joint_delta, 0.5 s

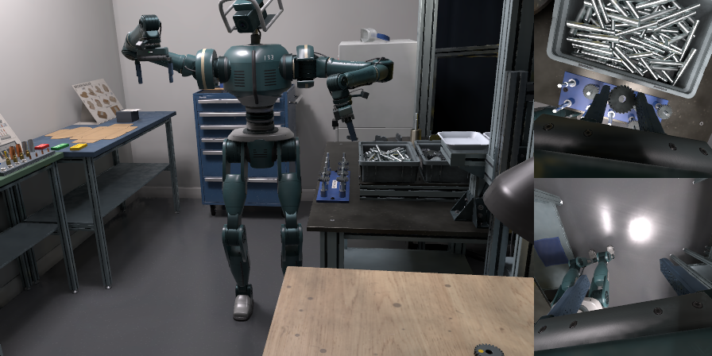R joints -1 108 31 116 -60 107 -144, 309 -368 1227, 0 0 -100, 0 -100 0, 110. L joints 81 73 -86 117 -106 100 131, 384 382 1003, -1 29 -96, 100 -5 -3, 41. Torso joints 459. Base. Camera 2158 184 1410, -95 -7 -30, -6 100 -4

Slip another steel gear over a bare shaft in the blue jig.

R501500500500501501500500 L408396462551409422578490 B500500500
